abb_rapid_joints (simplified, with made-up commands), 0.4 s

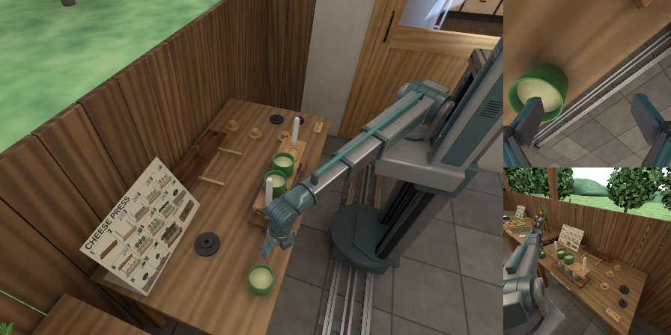R joints -59 84 131 131 0 -84 100, 421 614 126, 0 0 -100, -65 -76 0, 96. Torso joints 682. Base. Camera 339 1064 1030, 25 -64 -73, -94 -35 -1
MoveAbsJ [-58.8,83.7,131.4,131.4,0.1,-83.9,99.7], v10, fine, tool0;
g_MoveTo 96.0;
Set_torso [682.5];
Set_base [0.0,0.0,0.0];

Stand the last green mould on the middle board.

MoveAbsJ [-60.0,82.0,174.0,174.1,0.2,-82.0,100.8], v500, fine, tool0;
